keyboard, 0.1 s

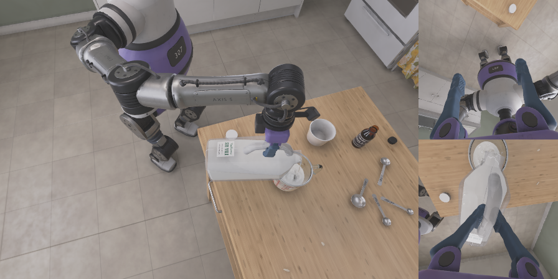R 149 573 275, 5 99 -11, -6 -11 -99, 8. L 54 331 675, 0 100 0, -49 0 -87, 100. Camera 814, -1 88 47, 100 1 0

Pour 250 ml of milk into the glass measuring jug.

R> a1 f1 l1 x7
